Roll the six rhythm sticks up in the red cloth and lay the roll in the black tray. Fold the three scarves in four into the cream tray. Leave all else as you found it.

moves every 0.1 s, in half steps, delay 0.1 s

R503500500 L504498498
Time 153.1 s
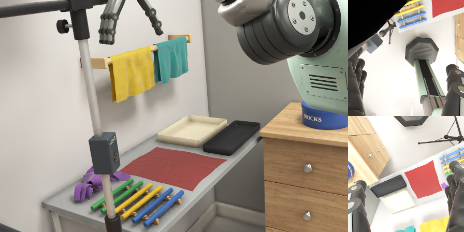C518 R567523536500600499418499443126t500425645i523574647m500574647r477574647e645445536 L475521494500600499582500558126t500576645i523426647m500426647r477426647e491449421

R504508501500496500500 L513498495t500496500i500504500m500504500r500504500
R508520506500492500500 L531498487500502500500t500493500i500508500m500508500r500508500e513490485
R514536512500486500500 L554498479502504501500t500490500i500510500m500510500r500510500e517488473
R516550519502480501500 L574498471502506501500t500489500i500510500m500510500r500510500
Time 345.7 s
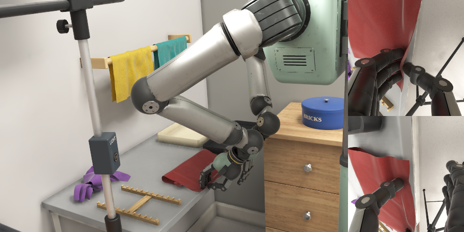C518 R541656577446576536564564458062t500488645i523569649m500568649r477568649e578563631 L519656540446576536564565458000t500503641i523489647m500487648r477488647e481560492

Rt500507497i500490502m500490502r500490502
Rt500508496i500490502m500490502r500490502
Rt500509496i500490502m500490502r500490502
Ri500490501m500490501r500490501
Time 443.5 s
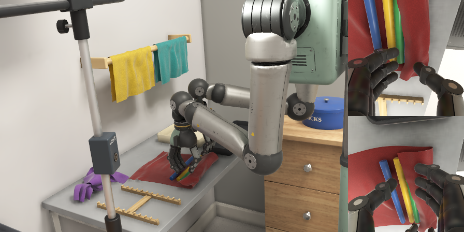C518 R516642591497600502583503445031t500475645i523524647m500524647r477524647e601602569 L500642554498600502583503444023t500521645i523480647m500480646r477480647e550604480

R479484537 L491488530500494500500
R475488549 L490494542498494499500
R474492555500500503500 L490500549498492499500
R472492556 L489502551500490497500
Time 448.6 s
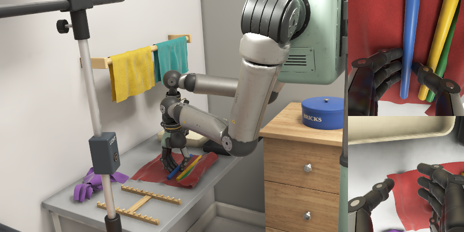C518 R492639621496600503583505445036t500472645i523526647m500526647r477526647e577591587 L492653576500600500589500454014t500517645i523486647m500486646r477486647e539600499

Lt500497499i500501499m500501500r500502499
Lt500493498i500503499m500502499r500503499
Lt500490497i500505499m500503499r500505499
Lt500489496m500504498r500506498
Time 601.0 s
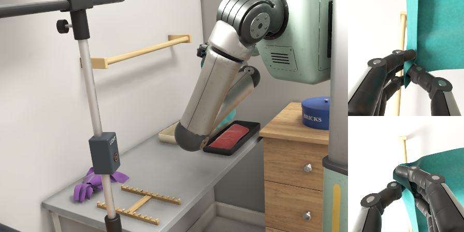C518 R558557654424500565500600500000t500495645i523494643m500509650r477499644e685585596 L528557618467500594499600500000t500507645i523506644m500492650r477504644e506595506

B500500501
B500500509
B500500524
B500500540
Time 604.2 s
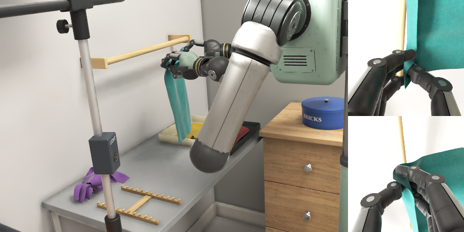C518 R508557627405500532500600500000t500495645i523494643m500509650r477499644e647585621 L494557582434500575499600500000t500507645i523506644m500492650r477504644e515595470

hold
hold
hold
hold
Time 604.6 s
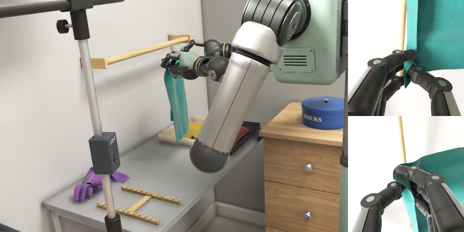C518 R508557627405500532500600500000t500495645i523494643m500509650r477499644e647585621 L494557582434500575499600500000t500507645i523506644m500492650r477504644e515595470

hold
hold
hold
hold
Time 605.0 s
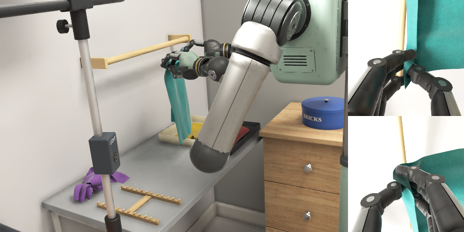C518 R508557627405500532500600500000t500495645i523494643m500509650r477499644e647585621 L494557582434500575499600500000t500507645i523506644m500492650r477504644e515595470

hold
hold
hold
hold
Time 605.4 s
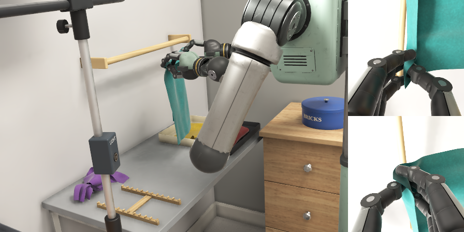C518 R508557627405500532500600500000t500495645i523494643m500509650r477499644e647585621 L494557582434500575499600500000t500507645i523506644m500492650r477504644e515595470

hold
hold
R495500494 L493500495
R490504490 L483504493498500499500
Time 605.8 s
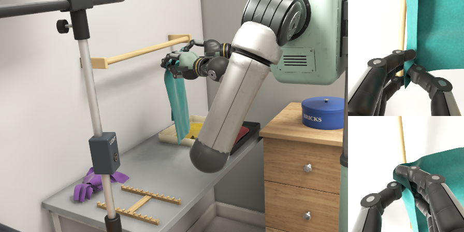C518 R508557627405500532500600500000t500495645i523494643m500509650r477499644e647585621 L494557582434500575499600500000t500507645i523506644m500492650r477504644e515595470

R482508485500500497500 L470506491
R477510481499500494500 L462508488498500496500
R474512482499500494500 L460510487498500496500
R475512483498500496500 L460510487497500498500
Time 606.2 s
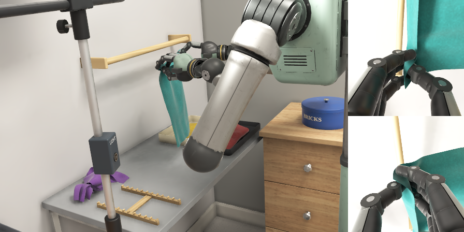C518 R505559625405502532502600500000t500495645i523494643m500509650r477499644e643588618 L488559581434501575501600499000t500507645i523506644m500492650r477504644e510592466

R477512484498500496500 L459508488497500498500
R477510484499500494500 L459510488498500496500
R476510486 L461510490498500496500
R475512487498500496500 L461510492495500497500
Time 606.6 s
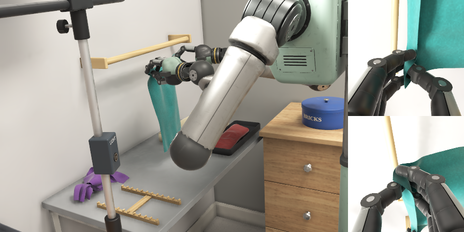C518 R499562622405505532505600499000t500495645i523494643m500509650r477499645e636592615 L479562579434505575503600497000t500506645i523506644m500492650r477504644e503586458

R474512489499500494500 L460510494495500497500e465462473
R474512489497500493500 L462512495495500497500
R473512490497500493500 L461512497493500495500
R474512492497498493500 L461512497495500494500
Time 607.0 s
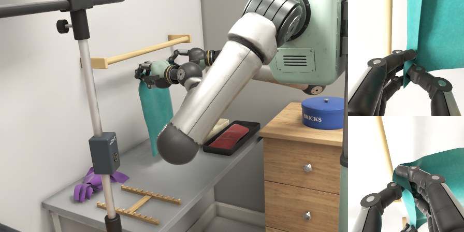C518 R493565619406509532509600497000t500495645i523494643m500509650r477500645e628594612 L470565578434509575506600493000t500506645i523506644m500491650r477504644e497579453

R473512493497498493500 L461512497495500494500
R473512493497500493500 L462512498493500495500
R479510495497500493500 L471510499495500497500
R488506496 L478508499497502498500
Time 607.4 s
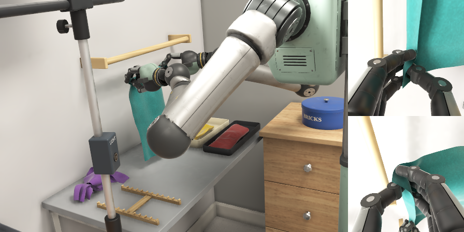C518 R486568618406515532514599495000t500495645i523494643m500509650r477500645e621595611 L461568578434515574510599489000t500506645i523506644m500491650r477504644e492573449

R496502499
hold
L503498500
hold
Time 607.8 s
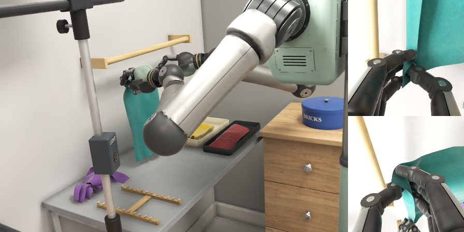C518 R484570617407517532516599495000t500495645i523494643m500509650r477500645e619595611 L458569578435517574511599488000t500506645i523505644m500491650r477504644e491571447

hold
hold
hold
hold
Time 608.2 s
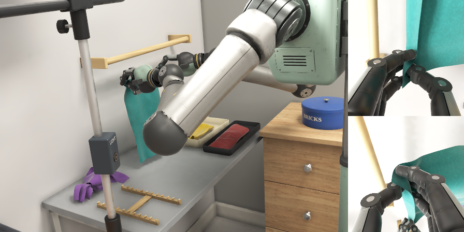C518 R484570617407517531516599495000t500495645i523494643m500509650r477500645e619595611 L457569578435517574511599488000t500506645i523505644m500491650r477504644e491571447

hold
hold
hold
hold
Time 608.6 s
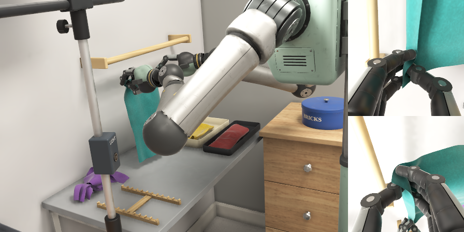C518 R484570617407517531516599495000t500495645i523494643m500509650r477500645e619595611 L457569578435517574511599488000t500506645i523505644m500491650r477504644e491571447

hold
hold
hold
hold
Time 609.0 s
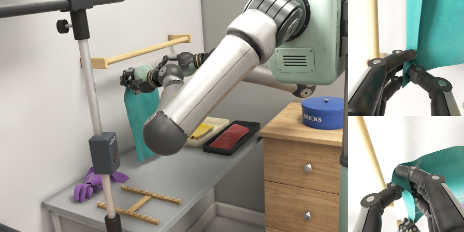C518 R484570617407517531516599495000t500495645i523494643m500509650r477500645e619595611 L457569578435517574511599488000t500506645i523505644m500491650r477504644e491571447

hold
hold
hold
hold
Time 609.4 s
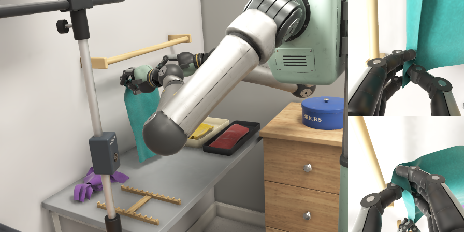C518 R484570617407517531516599495000t500495645i523494643m500509650r477500645e619595611 L457569578435517574511599487000t500506645i523505644m500491650r477504644e491571447

hold
hold
hold
hold
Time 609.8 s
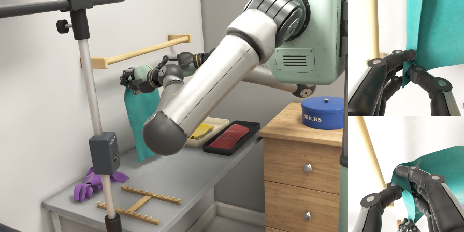C518 R484570617407517531516599495000t500495645i523494643m500509650r477500645e619595611 L457569578435517574511599487000t500506645i523505644m500491650r477504644e491571447

hold
hold
hold
hold
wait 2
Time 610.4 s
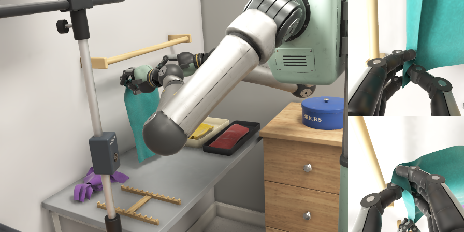C518 R484570617407517531516599495000t500495645i523494643m500509650r477500645e619595611 L457569578435517574511599487000t500506645i523505644m500491650r477504644e491571447

hold
hold
hold
hold
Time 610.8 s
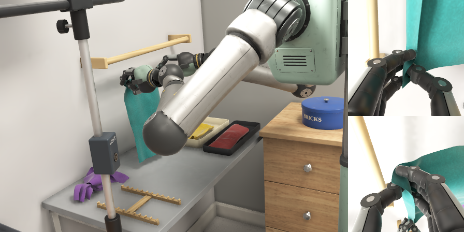C518 R484570617407517531516599495000t500495645i523494643m500509650r477500645e619595611 L457569578435517574511599487000t500506645i523505644m500491650r477504644e491571447

hold
hold
R508504496500502497500 L508506496497498498500
R514510490497504493500e500496507 L514512490495498497500
R520518485497504490500e500492517 L521518488493498495500
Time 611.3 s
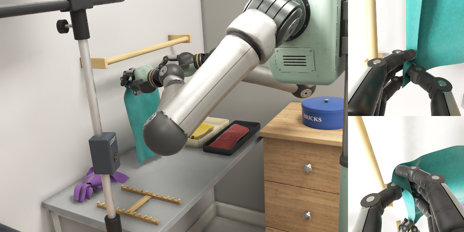C518 R485571616408519533518598493000t500495645i523494643m500509650r477500645e619595611 L459570577435519573513598486000t500506644i523505644m500491650r477504644e492571447

R523522485495506489500e497490518 L525522486491496491500
R526524484495508489500e493490517 L525524486491496491500
R526524484496508488500e488490516 L525524486490498493500
R524524483496506488500e487488518 L526526484491498491500
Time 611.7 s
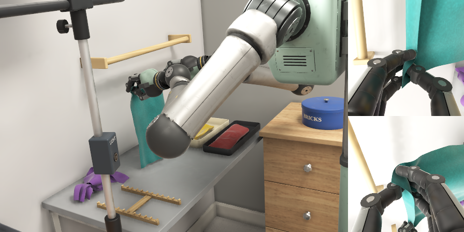C518 R489576614411527536525596490000t500495645i523494643m500509650r477500645e619594614 L463575574434527571518596481000t500506644i523505644m500491650r477504644e493572446

R523524482494504488500e489484526 L526526484490498490500
R524526483494502488500e492482529 L526526484490498490500
R526526484495500487500e495482528 L528526485490498490500
R526524484495500487500e496480527 L528526485491498491500
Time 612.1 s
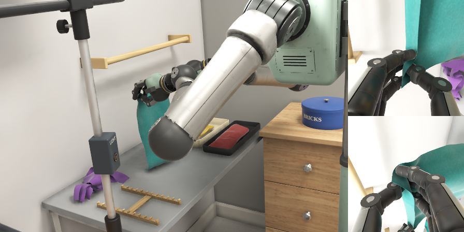C518 R494582610415536537533593485000t500495645i523494643m500509650r477500645e617591619 L468581571436536568526593474000t500506644i523505644m500491650r477504644e494573445

R525524481495500489500e492480526 L525524486491498491500
R525524481495500489500e490478527 L526524484491500491500e502498494
R525524481495500487500e488478528 L526526484491500491500
R524524480495500487500e486478527 L526526484490498490500
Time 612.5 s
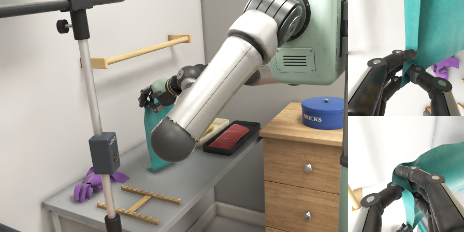C518 R500588607418545536541589482000t500495645i523494643m500509650r477500645e615586625 L473587567438545564532589468000t500506644i523505644m500491650r477504644e495574444

R525524481495500487500e484478526 L526526484490498490500
R524524483495500489500e483476525 L528524485491500491500
R525524481495500489500e481476523 L528526485491500491500
R525524481495500487500e477472525 L526526484490498490500
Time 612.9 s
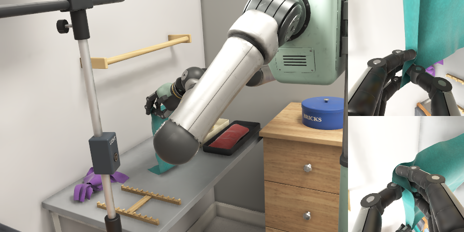C518 R505595603423554534550584478000t500495645i523494643m500509650r477500645e611579632 L479594563442555560539584462000t500505644i523505644m500491650r477504644e498575442

R524524480495500487500e477470525 L526526484491498491500
R524524480495500489500e484472526 L528526485491498491500
R525524481495500489500e492480519 L525526486491500491500
R528524481495500487500e504494508 L528526485490500490500
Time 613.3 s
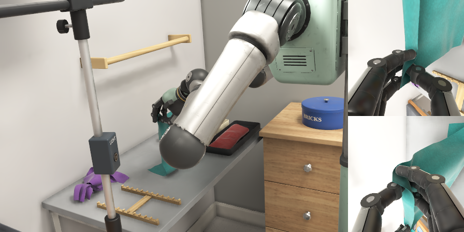C518 R510600600428561532556579475000t500495644i523494643m500509650r477500645e607574636 L483599561444561556544579457000t500505644i523505644m500491650r477504644e500577442

R528522478495500487500e514506498 L529526484490498490500
R527522480494500488500e519514491 L526524484490498493500
R525524481495500489500e523524485 L523526485491498491500
R524526483495500489500e525528481 L525528486491500491500
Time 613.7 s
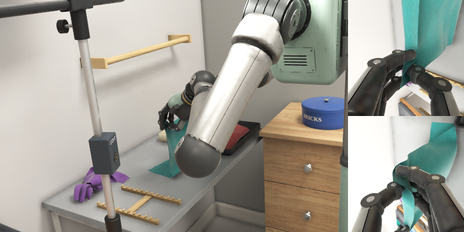C518 R515606597434569529563572472000t500495644i523494643m500509650r477500645e609573637 L488605557448569551549573452000t500505644i523505644m500491650r477504644e507583441

R525524481495500487500e528528478 L528528485490500490500
R525522481496500488500e527530475 L526524484491498491500
R525524481495500489500e527530475 L525524486491498491500
R520520485496500492500e521524478 L518520488492498494500
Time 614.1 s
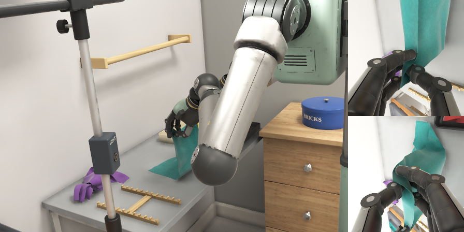C518 R521613593441577526570564469000t500495644i523494643m500509650r477500645e616579633 L494612554454576545555565447000t500505644i523505644m500491650r477504644e516589441

R515512489496500495500e510516483 L514516490493500495500
R509506494498500496500 L506506495497500498500
hold
hold
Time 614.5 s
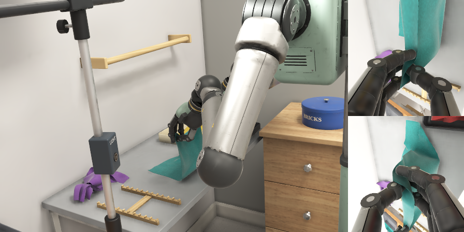C518 R523615592444579525572561468000t500495644i523494643m500509650r477500645e617581631 L496614552455579542557562446000t500505644i523505644m500491650r477504644e518590441

hold
hold
hold
L503498500
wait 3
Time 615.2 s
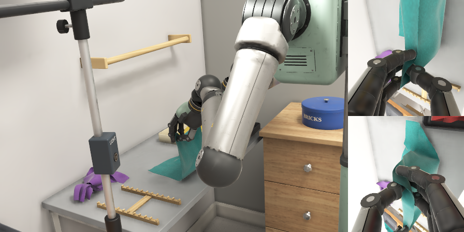C518 R523615592444579525572562468000t500495644i523494643m500509650r477500645e617581631 L496614553455579542557562446000t500505644i523505644m500491650r477504644e518590441

R499492502499502504500 L499492504502500501500
R497482505497506508500 L496482509505500503500
R493472510495510511500 L491472513507502507500
R490466515495514514500 L487466515509502509500
R490464515494514515500 L487464518509502509500
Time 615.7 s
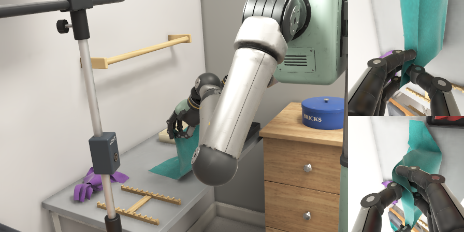C518 R521611593441576526568564464000t500495644i523494643m500509650r477499645e617579633 L495611554453576545555565447000t500505644i523506644m500491650r477504644e515588442

R490462515493514517500 L487464518507500507500
R490462515493514517500 L487462518509500509500
R490462515494514515500 L487462518509502509500
R490464515494514515500 L486464520509502509500
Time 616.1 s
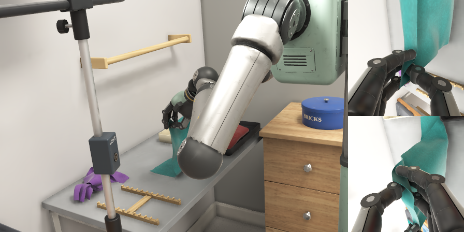C518 R518603597435570529555570454000t500495644i523494643m500509650r477499645e613570640 L491603559449570550551571451000t500505644i523506644m500491650r477504644e507584444

R490464515494514515500 L487466518509500509500
R490464515493512517500 L485464518508502510500
R488466514495510518500 L485466521510502510500
R487466515495510518500 L485468521512502511500
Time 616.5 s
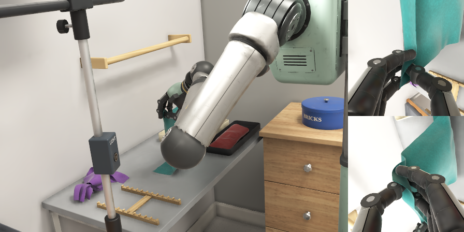C518 R514595602429562534539574445000t500495644i523494643m500509650r477500645e609556648 L487594564445563555544578456000t500505644i523506644m500491650r477504644e497577447

R486468517495510518500 L483466520512502511500
R487470515495510518500 L485468521510502510500
R487468515496510519500 L485470521510502510500
R487470515496510519500 L485470521510504510500e446426521
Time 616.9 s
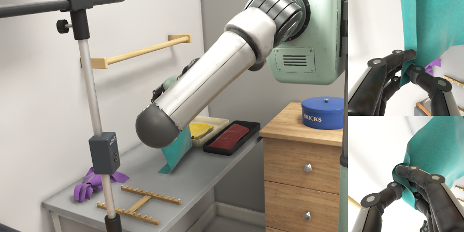C518 R511588606424554537526576440000t500495644i523494643m500509650r477500645e605545652 L483588568441554560538584461000t500505644i523506644m500491650r477504644e486565450

R487468515496510517500 L485470518510504510500e451420524
R492476511495508514500 L488474514509502509500
R499484509498506510500 L493482510505500506500
R501488506 L499490504
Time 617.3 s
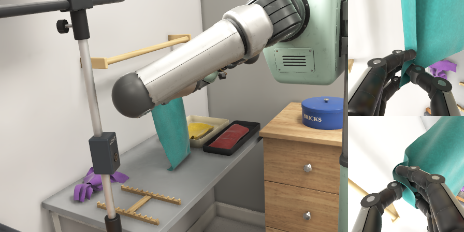C518 R507582610421546540512576436000t500496644i523494643m500509650r477500645e595523654 L478582573439545565531589467000t500505644i523506644m500491650r477504644e476548455

R504498498499502502500 L503498500502500501500
hold
R504498498
hold
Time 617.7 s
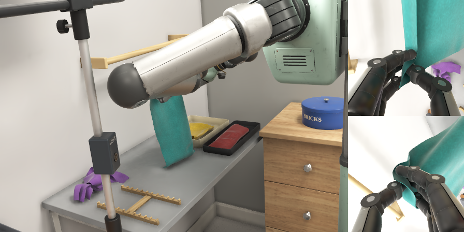C518 R507581611420544542508576436000t500496644i523494643m500509650r477500645e591517653 L478580574438544565530590468000t500505644i523506644m500491650r477504644e474545457

hold
hold
hold
hold
